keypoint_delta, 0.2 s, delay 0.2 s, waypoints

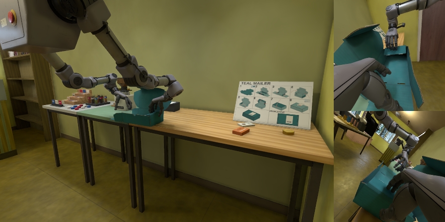R -82 255 1115, -22 97 14, -83 -26 50, 51, tips 15 14 124, 23 80 126, 5 80 125, -14 80 121, -35 81 109. L -333 242 1246, 3 93 -38, -100 4 4, 86, tips 15 3 126, 25 -97 127, 5 -101 126, -15 -99 121, -39 -98 105. Base. Camera 1110, 0 21 98, 100 2 0

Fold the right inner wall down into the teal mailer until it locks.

R497507498499499498506503494t501500500i500501500m500498501r500500500l500500500 L461493533529477439516483486t500501499i500501498m500504499r500503500l500502501 B500500500
